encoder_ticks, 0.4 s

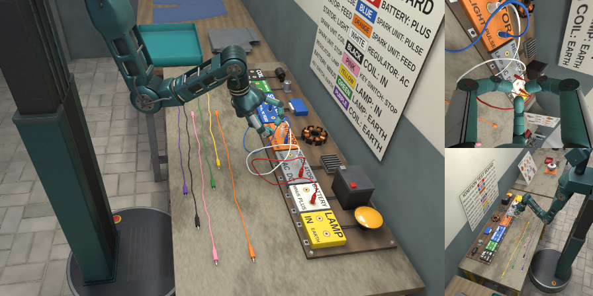R joints 16 9 116 13 -112 34, 513 -120 144, 65 -33 -68, 38 -63 68, 23, tips 0 -20 136, 17 10 136, -17 10 136. Torso joints 746. Base. Camera 233 -894 755, 13 75 -65, 99 -14 3
2229,2148,3368,2199,770,2437,23,0,-20,136,17,10,136,-17,10,136,746,0,0,2048

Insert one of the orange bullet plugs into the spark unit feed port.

2214,2102,3435,2362,776,2656,23,0,-20,137,17,10,136,-17,10,136,746,0,0,2048
